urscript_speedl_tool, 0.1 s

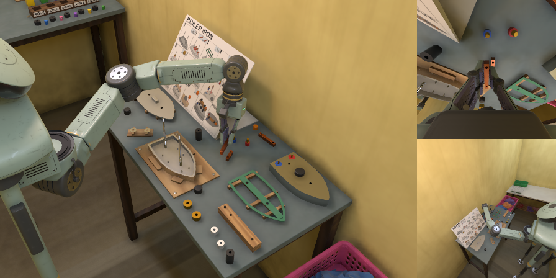R 67 960 1076, -7 98 -19, 92 -1 -40, 9. Base. Camera 1023, 0 67 75, 100 0 0

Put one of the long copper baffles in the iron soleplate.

speedl(in_tool([-0.116, -0.134, -0.010, 0.26, -0.01, 1.27]), a=5)
rq_move(241)
set_base([0.000, 0.000, 0.00])
